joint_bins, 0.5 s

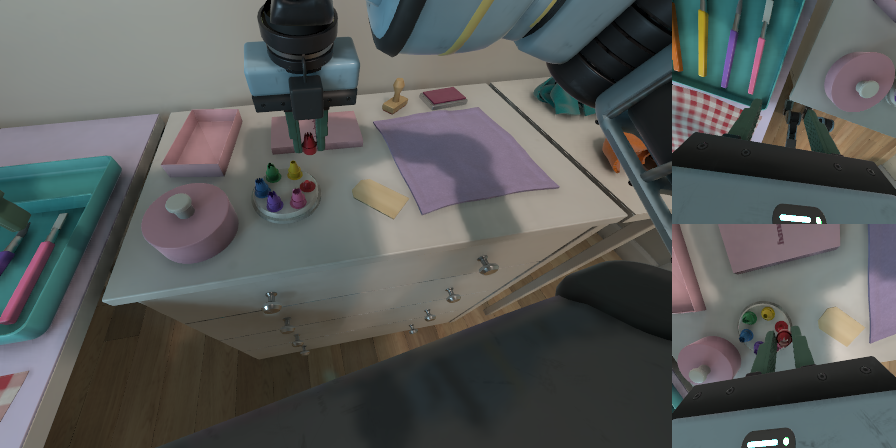R joints 138 24 -81 100 93 -101 85, 523 -77 922, 18 -2 -98, -15 -99 -1, 22. L joints 146 54 -82 113 -70 107 -117, 453 260 957, 1 0 -100, 0 -100 0, 60. Torso joints 252. Base. Head -18 55. Camera 229 -22 1141, 55 -18 -82, -31 -95 0

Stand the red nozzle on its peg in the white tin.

120 126 119 134 120 138 135 43 127 129 128 129 127 127 128 139 130 128 128 128 128 128
